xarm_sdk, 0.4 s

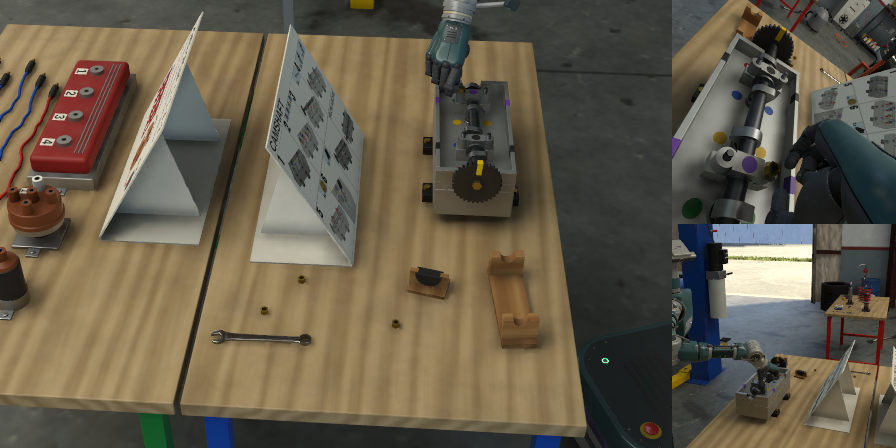R 504 -297 145, 0 0 -100, 57 82 0, 12, tips 17 28 106, 17 66 108, 6 44 74, -10 40 66, -21 39 60. Base. Camera 1231 1380 1308, -21 -74 -64, -96 28 0
arm.set_servo_cartesian([503.5, -297.4, 145.1, 180.0, 0.1, 145.0])
arm.set_gripper_position(109)
arm.move_thumb(17.1, 27.8, 106.4)
arm.move_index(17.3, 66.5, 107.5)
arm.move_middle(6.5, 43.8, 73.8)
arm.move_ring(-9.8, 40.1, 66.0)
arm.move_little(-21.4, 39.3, 59.6)
base.move(0.0, 0.0, 0.0)

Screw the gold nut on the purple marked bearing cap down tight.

arm.set_servo_cartesian([490.4, -286.3, 145.6, 180.0, 0.2, 145.0])
arm.set_gripper_position(106)
arm.move_thumb(17.5, 28.1, 106.4)
arm.move_index(17.1, 66.4, 108.2)
arm.move_middle(6.5, 43.8, 73.9)
arm.move_ring(-9.8, 40.1, 66.1)
arm.move_little(-20.8, 39.4, 58.9)
base.move(0.0, 0.2, 0.0)
